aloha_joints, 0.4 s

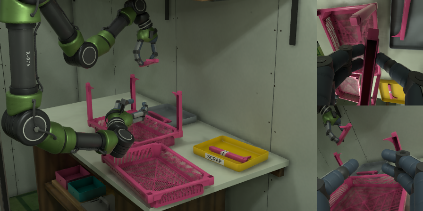R joints -30 -12 83 119 -68 -22, 407 123 210, 66 74 15, 74 -60 -29, 32, tips 0 -25 145, 12 24 146, -12 24 147. L joints 37 27 94 19 -99 165, 511 497 273, -18 -22 -96, 96 18 -22, 13, tips 0 15 146, 12 -15 147, -12 -15 146. Torso joints 732. Base. Camera 119 -1541 758, 20 93 -31, 98 -22 -2
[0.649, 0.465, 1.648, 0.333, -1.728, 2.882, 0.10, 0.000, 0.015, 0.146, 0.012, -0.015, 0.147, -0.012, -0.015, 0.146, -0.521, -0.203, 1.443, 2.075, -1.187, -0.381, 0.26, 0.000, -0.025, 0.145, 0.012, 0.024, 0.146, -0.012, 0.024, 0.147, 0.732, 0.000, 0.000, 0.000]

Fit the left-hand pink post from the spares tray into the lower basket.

[0.650, 0.468, 1.639, 0.335, -1.724, 2.880, 0.00, 0.000, 0.005, 0.142, 0.012, -0.004, 0.143, -0.012, -0.007, 0.144, -0.524, -0.199, 1.440, 2.076, -1.183, -0.382, 0.26, 0.000, -0.025, 0.145, 0.012, 0.024, 0.146, -0.012, 0.024, 0.147, 0.732, -0.096, 0.034, 0.000]
